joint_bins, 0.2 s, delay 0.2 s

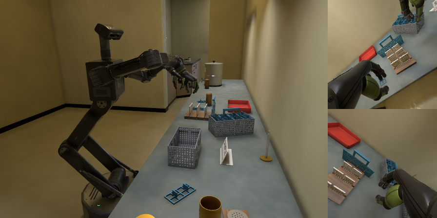R joints 107 11 -103 84 71 -80 90, 571 -2 225, 0 1 -100, 97 -25 -1, 24, tips 15 27 124, 24 66 125, 6 66 125, -10 40 66, -21 39 59. L joints 53 54 -35 114 60 -88 29, 495 254 200, -2 0 -100, -97 25 2, 23, tips 15 -28 124, 24 -66 125, 7 -66 125, -10 -40 66, -21 -39 59. Torso joints 387. Base. Camera 452 -1419 530, -4 96 -29, 100 4 -3

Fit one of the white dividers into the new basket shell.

128 128 128 128 128 128 128 64 128 128 128 128 128 128 128 128 128 128 128 128 128 128 128 128 128 128 128 128 128 128 62 128 128 128 128 128 128 128 128 128 128 128 128 128 128 128 128 142 157 127
